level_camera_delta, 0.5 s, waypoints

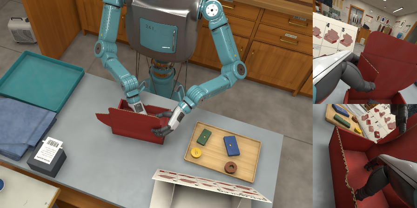R -30 1320 801, 1 100 -2, 42 -2 -91, 84, tips 15 -3 124, 21 96 125, 4 96 125. L 28 1167 698, -86 51 3, 1 -4 100, 44, tips 14 -12 124, 21 -71 125, 5 -70 125. Base. Camera 1337, 3 82 57, 100 -3 0

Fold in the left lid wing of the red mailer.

R499516500498500499485t502522501i500500500m500496501 L489501500503504500495t501500500i500508500m499503500 B500500500
